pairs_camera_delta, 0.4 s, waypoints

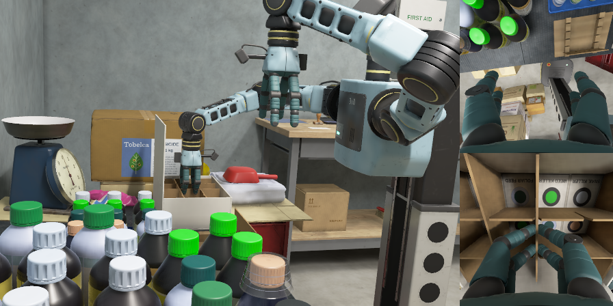R -132 120 1546, -5 98 17, 26 17 -95, 0, tips 19 -5 130, 19 7 130, -19 7 131, -19 -6 130. L 94 -73 937, -5 98 18, -10 -18 98, 112, tips 19 66 131, 19 -66 131, -19 -66 131, -19 66 131. Base. Camera 1226, 6 -98 -18

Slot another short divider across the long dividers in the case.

R: position x=+2 y=-21 z=-3 rotation rx=+0.0 ry=+0.5 rz=+0.0 grip=+4 thumb thumb_x=+0 thumb_y=-5 thumb_z=+0 index index_x=+0 index_y=+5 index_z=+0 middle middle_x=+0 middle_y=+5 middle_z=+0 ring ring_x=+0 ring_y=-4 ring_z=+0 | L: position x=+0 y=+0 z=+0
